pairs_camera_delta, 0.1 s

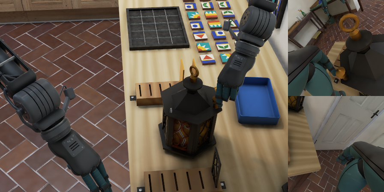R -127 189 884, 1 73 69, 77 43 -46, 96, tips 15 -12 123, 21 106 124, 4 106 125, -13 107 122. L 228 4 1088, 0 73 68, 56 -57 61, 23, tips 15 -21 124, 15 -75 125, 7 -44 74, -10 -40 66. Base. Camera 1752, 0 -72 -69

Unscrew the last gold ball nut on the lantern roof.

R: position x=+0 y=+0 z=+1 rotation rx=+0.1 ry=+0.0 rz=+0.0 | L: position x=-9 y=+9 z=-9 rotation rx=+0.1 ry=-0.1 rz=+0.0 grip=-1 thumb thumb_x=+0 thumb_y=+0 thumb_z=+0 index index_x=+0 index_y=+4 index_z=-1 middle middle_x=+0 middle_y=-1 middle_z=-1 ring ring_x=+0 ring_y=-1 ring_z=+0 | base forward=+0 left=+0 turn_left=+0.0
